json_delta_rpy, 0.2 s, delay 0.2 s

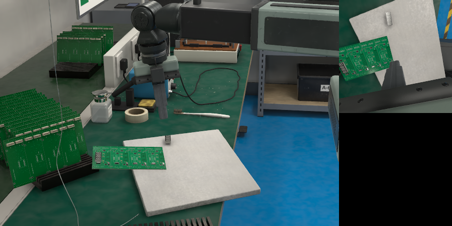R 223 625 152, 2 -11 -99, 28 -95 11, 0. Camera -1114 341 694, 91 18 -37, 19 -98 -2

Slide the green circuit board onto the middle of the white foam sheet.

{"arm": {"position": {"x": 0.0, "y": -0.1, "z": -18.7}, "rotation": {"roll": 0.5, "pitch": 0.1, "yaw": 0.0}}}
